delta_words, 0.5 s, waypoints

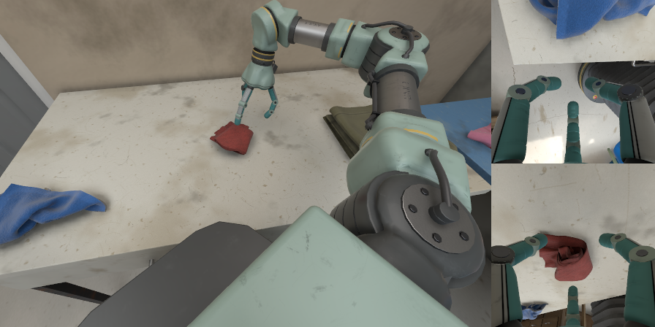R 21 404 552, -16 98 -13, 46 -4 -89, 102, tips 0 -48 147, 42 24 147, -70 40 147. L -532 362 72, 19 97 17, 73 -25 64, 39, tips 0 28 146, 24 -14 147, -24 -14 146. Base. Head -42 50. Camera 1260, 0 77 64, 100 0 0

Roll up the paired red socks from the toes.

R left 22 up 11 near 55 tipaway 14 ccw 2 tipleft 1 open 1t500500500i500500500m500500500 L right 0 tipaway 0 open 1t500500500i500499500m500500500 B500500500
